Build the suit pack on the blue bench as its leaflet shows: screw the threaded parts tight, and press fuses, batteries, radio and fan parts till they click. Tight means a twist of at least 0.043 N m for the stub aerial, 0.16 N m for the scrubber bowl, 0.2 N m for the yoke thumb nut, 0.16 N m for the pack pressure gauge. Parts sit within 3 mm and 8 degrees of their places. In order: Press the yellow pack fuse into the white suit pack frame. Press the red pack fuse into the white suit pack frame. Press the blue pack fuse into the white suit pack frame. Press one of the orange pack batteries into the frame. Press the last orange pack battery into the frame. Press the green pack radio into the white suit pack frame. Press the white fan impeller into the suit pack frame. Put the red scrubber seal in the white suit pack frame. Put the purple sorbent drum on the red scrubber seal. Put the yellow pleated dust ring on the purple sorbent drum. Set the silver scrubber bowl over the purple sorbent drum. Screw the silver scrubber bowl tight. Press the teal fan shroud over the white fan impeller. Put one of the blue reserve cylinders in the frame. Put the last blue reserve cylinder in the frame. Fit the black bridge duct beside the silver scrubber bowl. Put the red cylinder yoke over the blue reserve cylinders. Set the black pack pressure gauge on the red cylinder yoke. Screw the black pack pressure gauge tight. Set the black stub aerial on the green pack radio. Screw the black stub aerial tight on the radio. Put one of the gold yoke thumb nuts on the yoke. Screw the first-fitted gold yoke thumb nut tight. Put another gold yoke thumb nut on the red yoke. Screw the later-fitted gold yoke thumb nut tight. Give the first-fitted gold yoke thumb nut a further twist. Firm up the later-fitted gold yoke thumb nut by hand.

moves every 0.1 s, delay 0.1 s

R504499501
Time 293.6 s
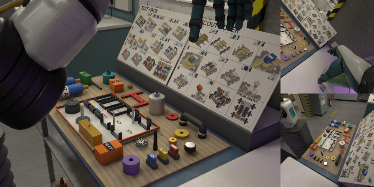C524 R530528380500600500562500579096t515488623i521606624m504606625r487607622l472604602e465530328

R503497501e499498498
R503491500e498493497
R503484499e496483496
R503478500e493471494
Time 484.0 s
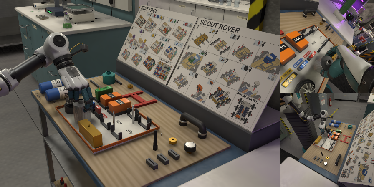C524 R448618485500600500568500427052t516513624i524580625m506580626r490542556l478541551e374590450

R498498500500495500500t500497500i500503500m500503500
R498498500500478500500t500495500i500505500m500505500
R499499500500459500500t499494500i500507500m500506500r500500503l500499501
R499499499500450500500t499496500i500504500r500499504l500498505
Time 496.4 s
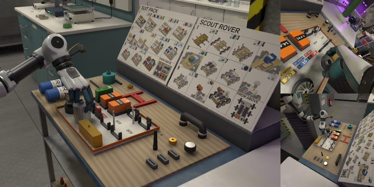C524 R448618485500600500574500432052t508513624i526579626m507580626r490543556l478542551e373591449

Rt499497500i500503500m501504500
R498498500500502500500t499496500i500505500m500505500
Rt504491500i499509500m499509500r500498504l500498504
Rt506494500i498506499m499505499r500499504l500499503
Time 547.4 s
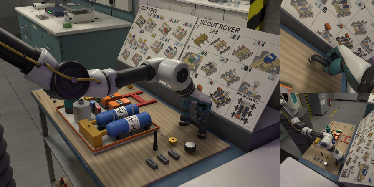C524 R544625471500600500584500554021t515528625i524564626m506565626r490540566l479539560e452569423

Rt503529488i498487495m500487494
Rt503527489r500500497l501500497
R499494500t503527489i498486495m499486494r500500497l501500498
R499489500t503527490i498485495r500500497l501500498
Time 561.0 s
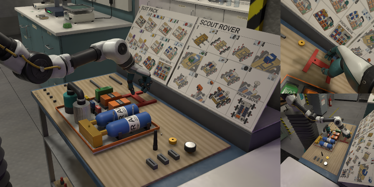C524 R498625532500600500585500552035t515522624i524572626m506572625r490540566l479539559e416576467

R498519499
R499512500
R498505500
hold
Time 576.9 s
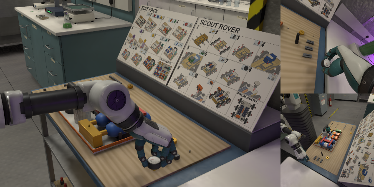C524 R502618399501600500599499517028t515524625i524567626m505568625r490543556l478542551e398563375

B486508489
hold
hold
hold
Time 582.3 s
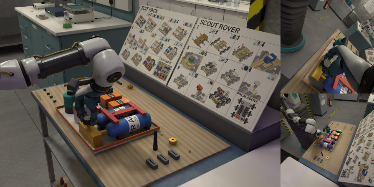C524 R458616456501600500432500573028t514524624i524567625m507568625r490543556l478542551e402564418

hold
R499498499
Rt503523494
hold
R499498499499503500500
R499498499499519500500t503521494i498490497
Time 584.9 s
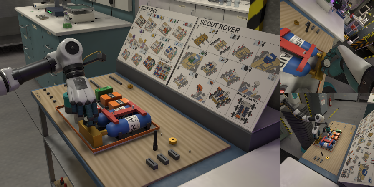C524 R459617457499600501539501408028t516524624i524567625m507568625r490543556l478542551e379578440

hold
hold
Rt501521495i499490498
Rt500514497i499494499m499492497
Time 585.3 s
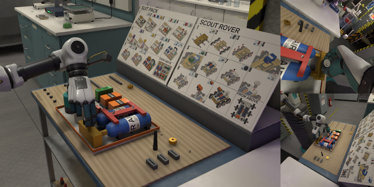C524 R459617457499600500531501405028t516524624i524567626m507568625r490543556l478542551e381576441

Rt500503500i500498500m500498500
R499498501500499499500t500498500i500501500m500501500
R499498501500498500500t500497500i500504500m501504500
R498498501500491500500t500494499i500507499m500506499r500499501l500500501
R499498500501472500500t500495500i499507500m500506500r500498504l500498504
R498499500501455500500t499498500i500504500r500499503l500499503
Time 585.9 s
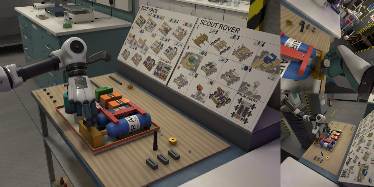C524 R459617457499600501541501409039t516519624i524573625m507573625r490543556l478542551e378579439

R498498499500447499500r500498506l501498505
R497498500500445499500r500499504l500500503
R498498500500445499500r500500504l500500503
R499499500500445500500r500500502l500500502
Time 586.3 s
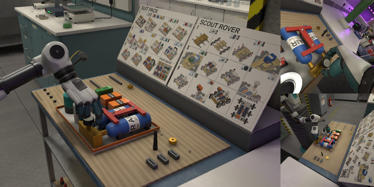C524 R458617457499600500589501455042t515518624i524575626m507576625r490541562l478540556e370588427

R499499500500445500500r500500502
R498498500501445500500r500500502
R498498500501447500500r500500502l501500501
R499498500501448500500
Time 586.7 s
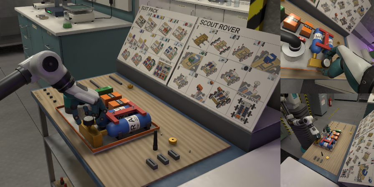C524 R458617457499600499594501533042t515518624i524575626m507576625r490541565l478540558e371589406

R499498500501449500500l500499501
R499498500501449501500l500499501
R499498500501450501500
R500497500501450501500
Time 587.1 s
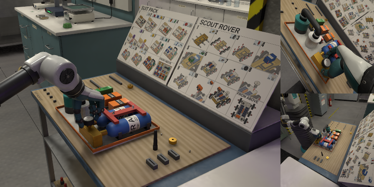C524 R458617456501600498546501589042t515518624i524575626m507576625r490541566l478539560e382581393

R500498500501450501500
R500498501501449501500
R499498501501451501500
R499497501500457501500
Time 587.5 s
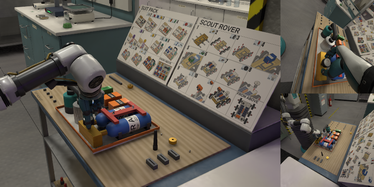C524 R459617456501600500465500594042t515518624i524575626m507576625r490541566l479539560e398570408

R498497501499462501500
R497496501500473501500
hold
R497497499499497500500
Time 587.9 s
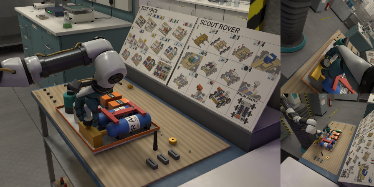C524 R459617457500600501427500569042t515518624i524575626m507576625r490541566l479539560e403561421

hold
hold
hold
hold
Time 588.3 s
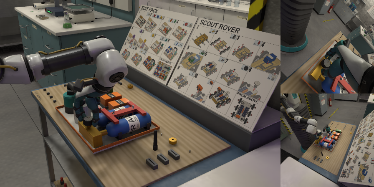C524 R459617457500600500426500567042t515518624i524575626m507576625r490541566l479539560e404560422

hold
hold
R498498500
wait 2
R498498500500501500500t500505500i500494500m500495500
hold
R498498500500502500500t500505500i500494500m500495500
Rt500504500i500494500m500495500
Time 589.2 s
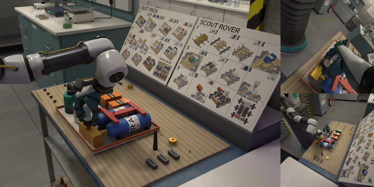C524 R459617457500600500426500568034t515522624i524570626m507571625r490541566l479539560e403561422

R498497500500502500500t500499500i500494500m500495500
R498498500500504500500i500499500m500495500
R499499499500518499500t500506499i499497499m500499499
R499498499500532499500t501516497i499494498m499496498r500500497l500501498
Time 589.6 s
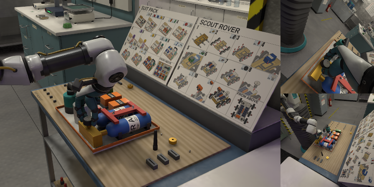C524 R458617457500600500429500570032t515521625i524568626m507568626r490541566l479539560e403561421

R498498498500541500500t502522495i498489497m499493497l501500497
R498498499500547500500i498488497m499491497r500500497l501501497
R498498500501550500500t504520494i498487496m500490496r500500497l501501497
R498498501501551499500r500500497
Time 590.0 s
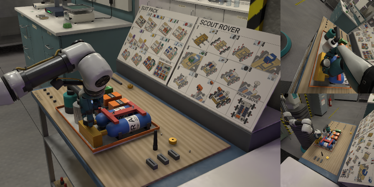C524 R459617457500600499477501597028t514525624i524568626m506568625r490541563l479539557e395572403

R498498501500550499500r500500497l500500498
R498498501500550500500r500500497l500500498
R498498501501550500500
R498498501500551499500i498487497r500501497l500501498
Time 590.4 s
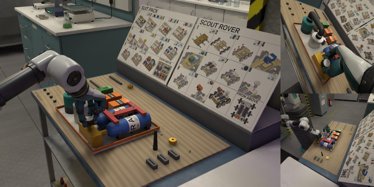C524 R459617457499600499549501587028t514525624i524568625m506568625r490541560l479540554e382581393

R498497501500552499500
R498497501499554499500
R498498501499555500500t505520495r499501499l500501498
R498498501499555500500
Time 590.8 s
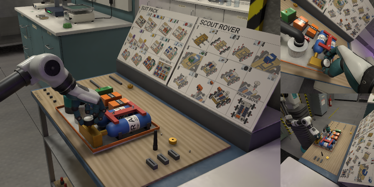C524 R459617457500600500598500520028t514525624i525568626m506568625r490541557l479541552e369590412

R498498501499555500500
R498498501499555500500
R498498501499555500500
R499498502499555500500
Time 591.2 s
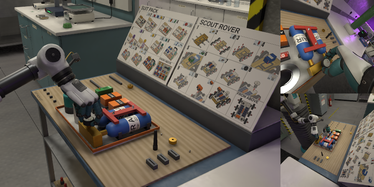C524 R458617457499600501588501452028t515525624i525568626m506568625r490542556l478542551e370588427

R499498502499554500500
R498497501499539500500
R498497501499518500500
hold
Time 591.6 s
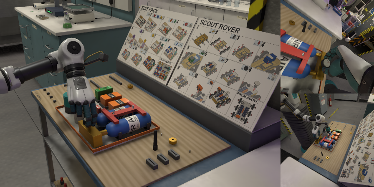C524 R458617457500600500532500405028t514525624i525567626m506568625r490542556l478542551e380576441

hold
Rt504518495i498488496m500492497r500501499
R499497501500499500500t502508498i499495499m500496499
R499497501500498500500t500499500i500501500m500501500r500499500
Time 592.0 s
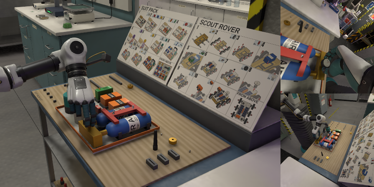C524 R458617457500600500531500405028t515524624i525568626m506568625r490543556l478542551e380576441

R499497501500494500500t500497500i500502500m500502500r500499501
R499498501500477500500t500496500i500504500m500504500
R499498500500457500500t500493500i499508499m500507500r500500503l500500502
R498499499500447500500t500496500m500507500r500499504l500499503
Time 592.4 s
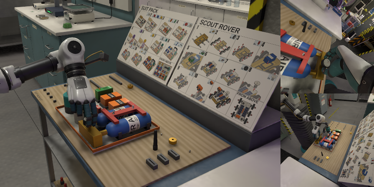C524 R459617457500600500545500411034t515522624i525571626m506571625r490542556l478542551e378579439

R498498499500446500500i499503500m500503500l501498506
R498498500500446500500r500499506l500499503
R499498500500445499500i500498500m500498500
R499499500501445499500r500500504l501499503
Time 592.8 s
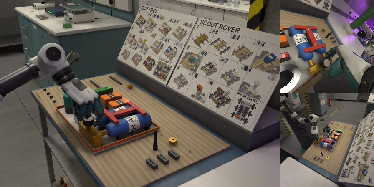C524 R458617457499600499595501469044t515518624i524577626m506577625r490541561l478540556e369589423

R499499500501446500500r500500502
R499499500500446500500l501499503
R499498500500448501500
R499498500501449501500l500500501
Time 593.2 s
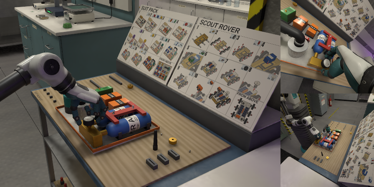C524 R458617457501600499588500548042t515518624i524575625m506575625r490540566l479539558e373588402

R499498500501450501500
R499498500501450501500
R499498500501451501500
R500498500501450501500
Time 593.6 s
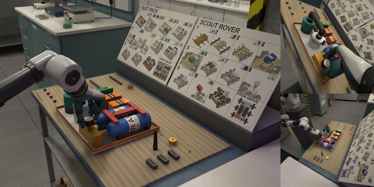C524 R458617457501600499532501595042t515518624i524575625m506575625r490540566l479539559e385579393

R500498500500449501500
R499498501500450501500
R498497501500456501500
R498497501500461501500
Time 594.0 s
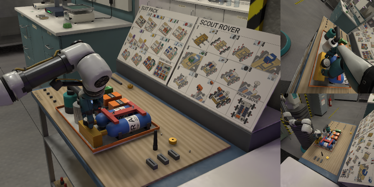C524 R459617457501600500460501592042t515518624i524575625m506575625r490540566l479539559e397570407

R497497500500470501500
R496497500499485501500
hold
hold
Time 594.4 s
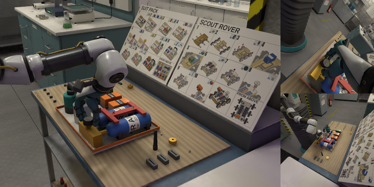C524 R459617457500600501426500567042t515518624i524575625m506575625r490540566l479539559e404561422

R498497500500500500500
hold
hold
R498498500t500505500i500495500m500495500
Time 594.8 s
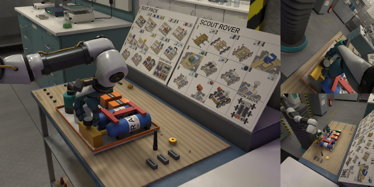C524 R459617457500600500426500567042t515518624i524575625m506575625r490540566l479539559e404560422

R498498499500501500500
R498498499500502500500i500495500m500495500
R498498500500502500500t500504500i500495500m500495500
R498498500500502500500t500504500i500495500m500495500
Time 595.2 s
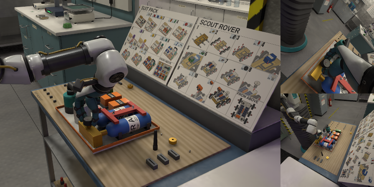C524 R459617457500600500427500568034t515522624i524570625m506570625r490540566l479539559e403561422

R498498500500504500500t501499500i500499500m500495500
R499498499500518499500t501507499i499497499m500497499
R499499499500532499500t502515496i499494498m500494497r500500497l500500498
R498499498500541500500t502522494i499490497m499492496l501500497
